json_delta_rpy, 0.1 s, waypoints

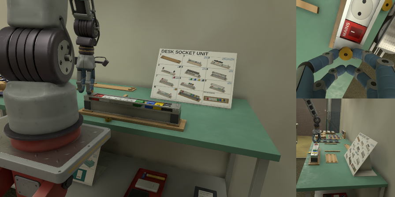R 620 112 100, -2 6 -100, -93 -36 0, 22, tips 18 -18 146, 18 20 146, -18 7 146, -18 -7 146. Base. Camera -65 -368 322, 91 27 -30, 30 -95 4

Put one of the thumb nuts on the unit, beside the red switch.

{"arm": {"position": {"x": -7.6, "y": -4.2, "z": 0.1}, "rotation": {"roll": 0.1, "pitch": 0.0, "yaw": 26.2}, "grip": 0.27, "thumb": {"thumb_x": 0.0, "thumb_y": -7.9, "thumb_z": -0.3}, "index": {"index_x": 0.0, "index_y": 7.4, "index_z": -0.3}, "middle": {"middle_x": 0.0, "middle_y": 9.8, "middle_z": 0.2}, "ring": {"ring_x": 0.0, "ring_y": -10.1, "ring_z": 0.0}}, "base": {"forward": 0.0, "left": 0.1, "turn_left": 0.0}}
